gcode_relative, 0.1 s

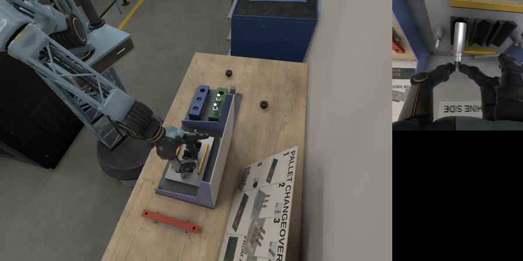R 777 -79 121, 46 23 -86, -38 92 4, 8, tips 0 -18 174, 30 98 175, 0 13 175, -30 103 173. Camera 1067 -305 849, -41 38 -83, 79 61 -11

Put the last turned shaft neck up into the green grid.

G91 G1 X-1.8 Y3.5 Z11.8 A1.9 B-4.3 C0.2 S0.2
